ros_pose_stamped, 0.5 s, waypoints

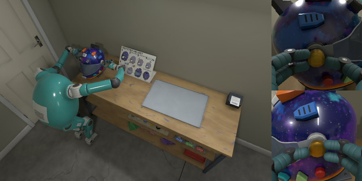R 557 -140 997, 3 100 -2, 98 -3 -22, 23, tips 0 -21 129, 12 19 131, -12 19 131. L 555 150 996, -4 -100 -2, -97 4 -23, 23, tips 0 21 129, 12 -19 131, -12 -20 131. Base. Camera -425 -1150 2211, 52 33 -79, 49 -87 -5
right_pose: {position: {x: 0.5569, y: -0.1396, z: 0.9966}, orientation: {x: -0.563, y: -0.437, z: -0.446, w: 0.541}}
right_gripper: {position: 0.0228}
right_thumb: {thumb_x: 0.0000, thumb_y: -0.0207, thumb_z: 0.1293}
right_index: {index_x: 0.0115, index_y: 0.0193, index_z: 0.1313}
right_middle: {middle_x: -0.0115, middle_y: 0.0190, middle_z: 0.1313}
left_pose: {position: {x: 0.5553, y: 0.1497, z: 0.9962}, orientation: {x: 0.433, y: -0.568, z: 0.541, w: 0.444}}
left_gripper: {position: 0.0232}
left_thumb: {thumb_x: 0.0000, thumb_y: 0.0211, thumb_z: 0.1287}
left_index: {index_x: 0.0115, index_y: -0.0188, index_z: 0.1315}
left_middle: {middle_x: -0.0115, middle_y: -0.0196, middle_z: 0.1314}
base: {forward: 0.0000, left: 0.0000, turn_left: 0.000}

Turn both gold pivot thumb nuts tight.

right_pose: {position: {x: 0.5571, y: -0.1396, z: 0.9968}, orientation: {x: -0.318, y: -0.621, z: -0.646, w: 0.309}}
right_gripper: {position: 0.0365}
right_thumb: {thumb_x: 0.0000, thumb_y: -0.0274, thumb_z: 0.1293}
right_index: {index_x: 0.0115, index_y: 0.0267, index_z: 0.1308}
right_middle: {middle_x: -0.0115, middle_y: 0.0265, middle_z: 0.1309}
left_pose: {position: {x: 0.5553, y: 0.1494, z: 0.9967}, orientation: {x: 0.629, y: -0.316, z: 0.296, w: 0.646}}
left_gripper: {position: 0.0359}
left_thumb: {thumb_x: 0.0000, thumb_y: 0.0269, thumb_z: 0.1296}
left_index: {index_x: 0.0115, index_y: -0.0270, index_z: 0.1304}
left_middle: {middle_x: -0.0115, middle_y: -0.0262, middle_z: 0.1304}
